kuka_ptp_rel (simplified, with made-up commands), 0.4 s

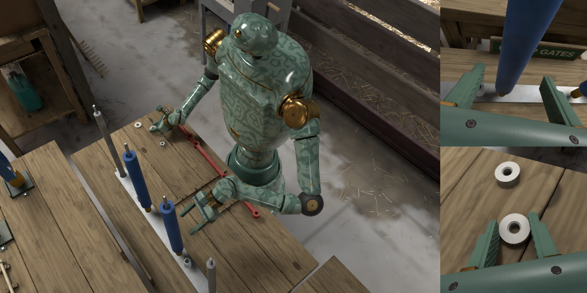R joints -13 25 -12 96 -16 -70 -69, 345 -441 15, 47 -61 -64, -79 -61 0, 37. L joints 37 48 -50 117 30 -69 -107, 552 217 252, 80 -13 -58, -15 -99 0, 70. Torso joints 329. Base. Camera 779 697 1443, -36 -46 -81, -79 61 1

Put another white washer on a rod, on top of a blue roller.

R: PTP_REL {A1 -1.61, A2 0.64, A3 1.33, A4 5.37, A5 2.94, A6 -2.99, A7 -2.31}
R: GRIP(0.0)
L: PTP_REL {A1 0.29, A2 -2.42, A3 1.45, A4 0.34, A5 5.49, A6 -6.80, A7 5.52}
